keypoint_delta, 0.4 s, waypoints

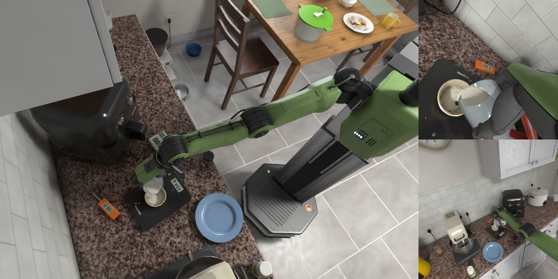R -104 888 321, 4 99 17, -91 11 -41, 71, tips 15 4 125, 20 94 128, 4 87 126, -13 90 122. Camera 1004, 10 87 49, 99 -12 0

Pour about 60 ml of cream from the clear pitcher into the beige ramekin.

R500499497482501502511499509t501540493i501488501m500486498r500500500
